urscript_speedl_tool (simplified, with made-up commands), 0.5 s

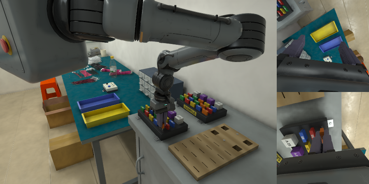R 89 473 647, 0 100 0, -90 0 -45, 9. L -253 135 902, 0 100 0, -97 0 24, 94. Base. Camera 550, -1 44 90, 100 3 0

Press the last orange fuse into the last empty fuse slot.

right: speedl(in_tool([-0.002, -0.002, 0.011, 0.00, 0.00, 0.00]), a=5)
right: rq_move(255)
left: speedl(in_tool([0.000, 0.000, 0.000, 0.00, 0.00, 0.00]), a=5)
left: rq_move(0)
set_base([0.000, 0.000, 0.000])
